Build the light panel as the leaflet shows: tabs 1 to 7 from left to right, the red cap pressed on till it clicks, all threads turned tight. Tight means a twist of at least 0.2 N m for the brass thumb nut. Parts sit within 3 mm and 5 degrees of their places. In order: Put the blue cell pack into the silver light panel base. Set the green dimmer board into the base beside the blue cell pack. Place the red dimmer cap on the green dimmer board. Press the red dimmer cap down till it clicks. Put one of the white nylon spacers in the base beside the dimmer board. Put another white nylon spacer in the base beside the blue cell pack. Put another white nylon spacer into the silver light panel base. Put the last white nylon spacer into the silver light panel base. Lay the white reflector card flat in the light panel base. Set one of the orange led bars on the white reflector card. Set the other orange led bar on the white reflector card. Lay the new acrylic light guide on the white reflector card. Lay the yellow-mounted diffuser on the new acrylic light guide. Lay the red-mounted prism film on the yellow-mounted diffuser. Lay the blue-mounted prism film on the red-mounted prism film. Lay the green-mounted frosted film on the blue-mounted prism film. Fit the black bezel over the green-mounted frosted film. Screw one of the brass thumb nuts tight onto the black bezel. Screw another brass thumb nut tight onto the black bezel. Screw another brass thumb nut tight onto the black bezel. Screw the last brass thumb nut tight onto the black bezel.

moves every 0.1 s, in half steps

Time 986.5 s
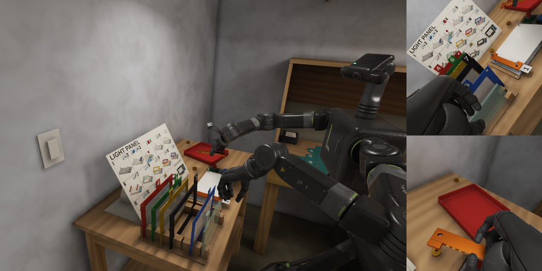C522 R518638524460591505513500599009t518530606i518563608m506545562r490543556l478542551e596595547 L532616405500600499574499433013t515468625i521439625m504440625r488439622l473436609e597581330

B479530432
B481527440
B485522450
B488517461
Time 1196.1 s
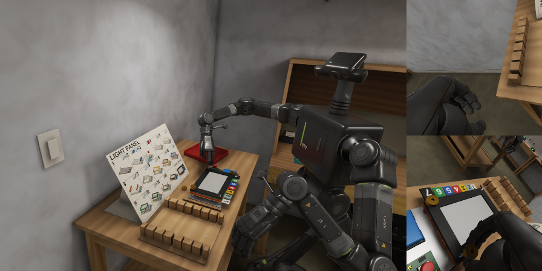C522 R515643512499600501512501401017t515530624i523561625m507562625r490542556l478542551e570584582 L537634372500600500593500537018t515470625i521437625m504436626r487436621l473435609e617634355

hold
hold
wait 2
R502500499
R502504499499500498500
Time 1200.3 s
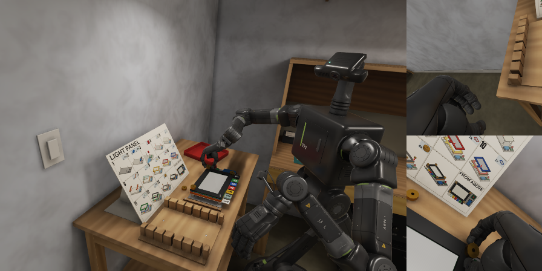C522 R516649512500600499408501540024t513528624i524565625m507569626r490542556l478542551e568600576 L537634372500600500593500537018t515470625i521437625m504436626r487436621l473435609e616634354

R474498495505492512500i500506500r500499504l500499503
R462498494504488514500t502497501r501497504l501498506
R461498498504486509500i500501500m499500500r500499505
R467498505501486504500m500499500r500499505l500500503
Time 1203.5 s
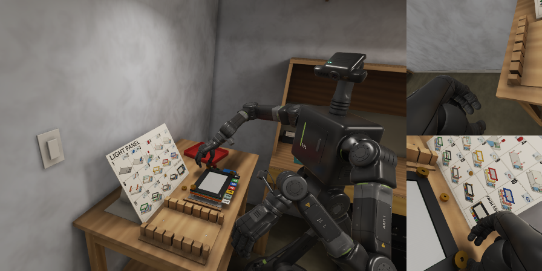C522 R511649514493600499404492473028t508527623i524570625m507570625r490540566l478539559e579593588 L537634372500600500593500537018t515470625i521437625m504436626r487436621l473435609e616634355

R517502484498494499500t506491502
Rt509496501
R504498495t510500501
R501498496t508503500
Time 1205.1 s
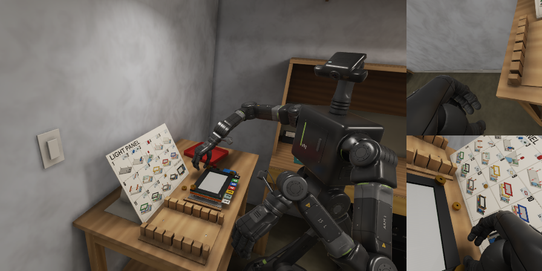C522 R506649510494600496413493452024t516531623i524570625m507570625r490540566l478539559e577591586 L537634372500600500593500537018t515470625i521437625m504436626r487436621l473435609e617634355

R516498519499488502500t499493501
R523500513500488500500t499492501
R528500506501488498500t501491502
R530502496501486498500t502489502
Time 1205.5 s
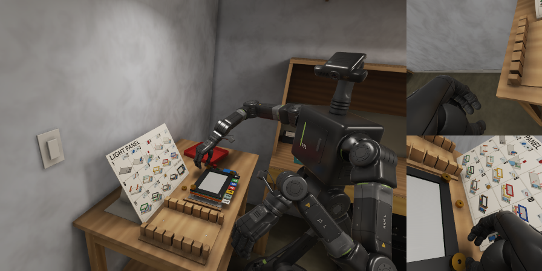C522 R509649513494600496417493445026t512529623i524570625m507570625r490540566l478539559e580590589 L537634372500600500593500537018t515470625i521437625m504436626r487436621l473435609e617634355

R530502488500486500500t504490502
R527500478498486499500t506492501
R519498470498488499500t508497501
R507498467500488500500t508501500
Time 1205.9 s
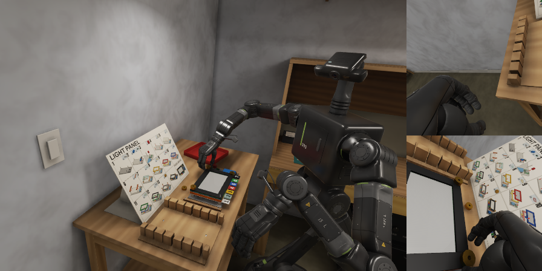C522 R513650510494600495422493438040t512515625i524570625m507570625r490540566l478539559e581590590 L538634372500600500593500537018t515470625i521437625m504436626r487436621l473435609e617634355

R496498468500488500500t507505500
R486498475500486500500t504509500
R480498484500486500500t501511499
R475498493500486500500t498512499
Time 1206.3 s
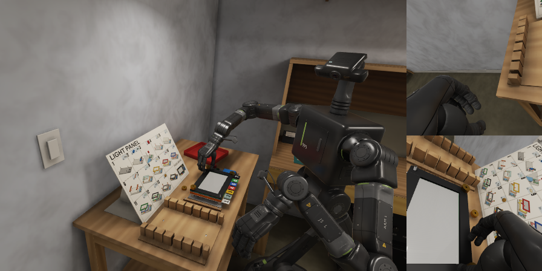C522 R512650506495600495428493431038t522517625i524570625m507570625r490540566l478539559e577591587 L538634372500600500593500537018t515470625i521437625m504436626r487436621l473435609e617634355

R474498503500488500500t496511498
R477498514499488502500t494509499
R485498523500488500500t492504499
R495500526500486500500t491500500
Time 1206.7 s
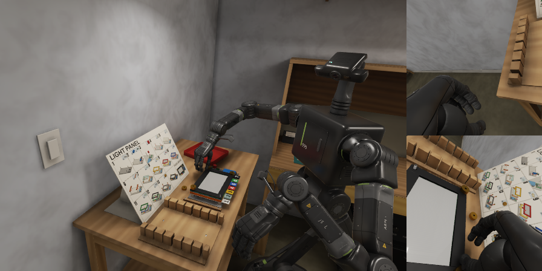C522 R508650507495600495434493425024t520531623i524570625m507570625r490540566l478539559e576590586 L538634372500600500593500537018t515470625i521437625m504436626r487436621l473435609e617634354

R505500526500486500500t491496501
R515500521500486500500t494493501
R523498515500488500500t497492501
R528498506500488500500t500492501e512490510
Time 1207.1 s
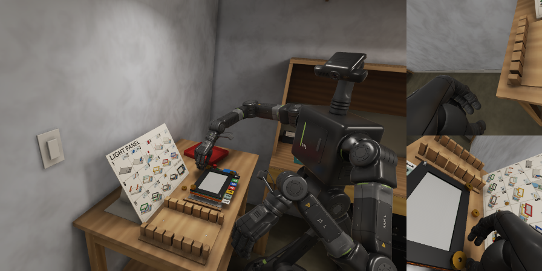C522 R510650511496600494441493420028t510528623i524570625m507570625r490540566l478539559e579590588 L537634372500600500593500537018t515470625i521437625m504436626r487436621l473435609e617634355

R528498497500488500500t502494501
R521498493t504495501
R512498495500496500500t506497501
Rt508500501
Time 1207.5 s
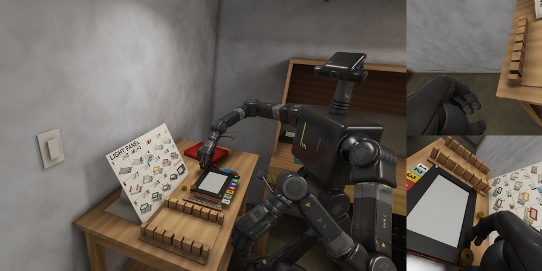C522 R513650511496600494446493416035t509520624i524570625m507570625r490540566l478539559e580588589 L537634372500600500593500537018t515470625i521437625m504436626r487436621l473435609e617634355

Rt508502500
R503498497t508503500
Rt507505500
Rt506506500
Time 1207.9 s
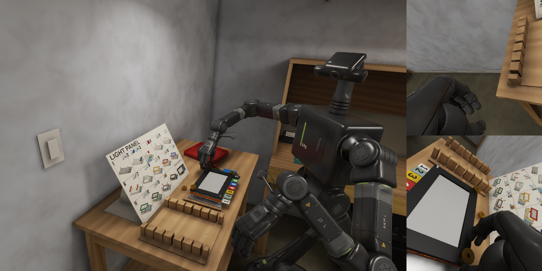C522 R514650511496600494446493416036t515519625i524570625m507570625r490540566l478539559e580588589 L537634372500600500593500537018t515470625i521437625m504436626r487436621l473435609e617634355

Rt505507499
Rt504507499
Rt503508499
Rt503508499
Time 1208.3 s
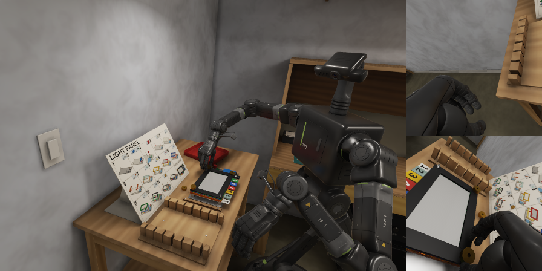C522 R514650511496600494446493416035t517520625i524570625m507570625r490540566l478539559e580588589 L537634372500600500593500537018t515470625i521437625m504436626r487436621l473435609e617634355

R502496492t502509499
R506496485500494500500t502510499
R511496476500490500500
R509496469498488499500t502511498
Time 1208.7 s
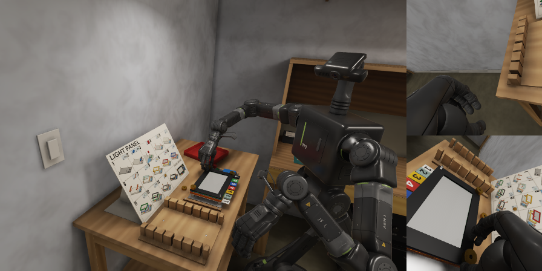C522 R515650510497600495448494415035t516520625i524570625m507570625r490540566l478539559e580589589 L538634372500600500593500537018t515470625i521437625m504436626r487436621l473435609e617634355

R501496467498488501500
R490498470499486502500t500513498
R482498476499486502500t497511498
R477498487500488500500t495507498
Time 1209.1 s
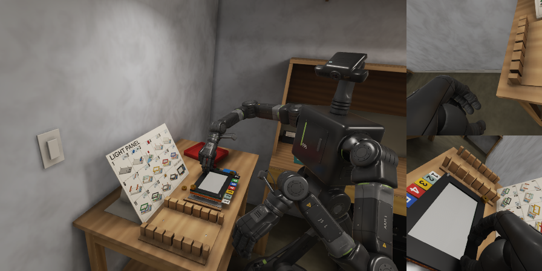C522 R515650505497600493456493410025t521530624i524570625m507570625r490540566l478539559e576590586 L538634372500600500593500537018t515470625i521437625m504436626r487436621l473435609e617634355

R474496497500488500500t494502499
R478496506500488500500t497495501
R484498512500486500500t499492502
R493498519500486500500t500492501
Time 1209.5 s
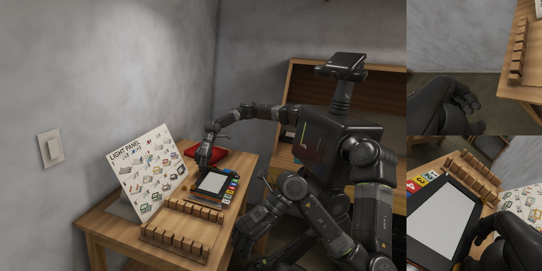C522 R510650505498600493464493407025t515530623i524570625m507570625r490540566l478539559e573591584 L537634372500600500593500537018t515470625i521437625m504436626r487436621l473435609e617634354

R500500523500486500500t500493501
R510500525500488500500t500492501
R520500524500488500500t500490502
R528500520500488500500t501490502
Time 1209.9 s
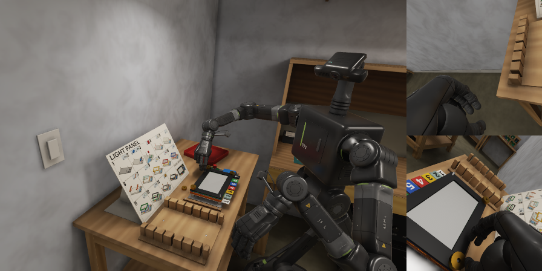C522 R511649509498600493472492404027t513528623i524570625m507570625r490540566l478539559e575591585 L537634372500600500593500537018t515470625i521437625m504436626r487436621l473435609e617634354

R534500512500488500500t503490502
R536500498500486500500
R531500486502486501500t505499500
R521498477502488501500t503502500
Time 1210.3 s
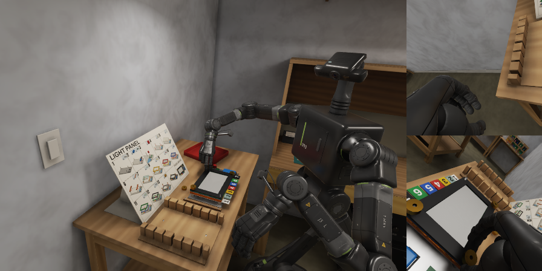C522 R517650510498600493481493402038t515517625i524570625m507570625r490540566l478539559e577591587 L538634372500600500593500537018t515470625i521437625m504436626r487436621l473435609e617634355

R512498472500488500500t502503499
R502498471500488500500t500505499e478500483
R493498471500486500500t499508499
R484498477500486500500t498510499
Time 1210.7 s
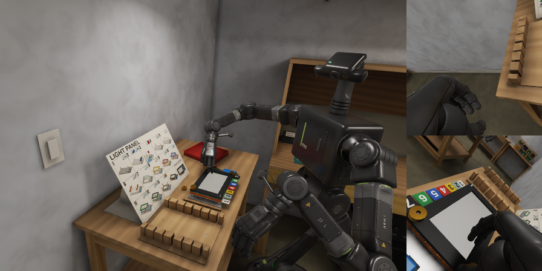C522 R518650505499600493489493401039t520516625i524570625m507570625r490540566l478539559e574592584 L538634372500600500593500537018t515470625i521437625m504436626r487436621l473435609e616634355

R473498484500488500500t495510499
R468498497500488500500t493509499
R468498510500486500500t491503499
R477500523500486500500t492499500
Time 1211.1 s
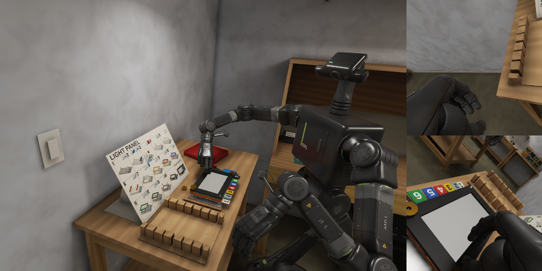C522 R513650503500600493498493400026t516529623i524570625m507570625r490540566l478539559e569593580 L538634372500600500593500537018t515470625i521437625m504436626r487436621l473435609e617634354

R486500527500486500500t496497500
R500498529499488502500t500496501
R513498528500488500500t502496501
R523500529508488500500
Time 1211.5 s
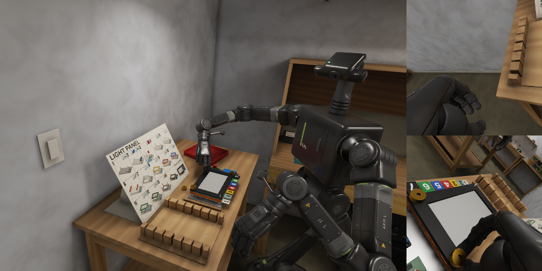C522 R512650509500600493506493400030t512525624i524570625m507570625r490540566l478539559e569594580 L537634372500600500593500537018t515470625i521437625m504436626r487436621l473435609e616634354

R528502526514488502500t503498500
R520498516512492501500t503499500
R509498507t502500500
hold
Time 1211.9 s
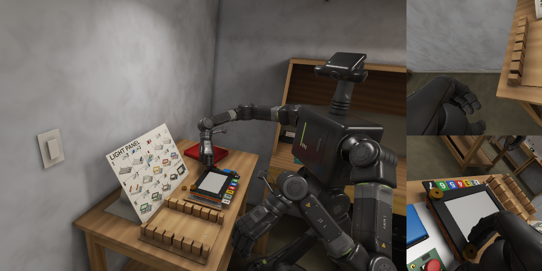C522 R516650512500600500512500401032t515523624i524570625m507570625r490540566l478539559e570592581 L537634372500600500593500537018t515470625i521437625m504436626r487436621l473435609e616634354

hold
Rm500499500
Rt500506500i500495500m500494500
Rt500511500i500489500m500490500
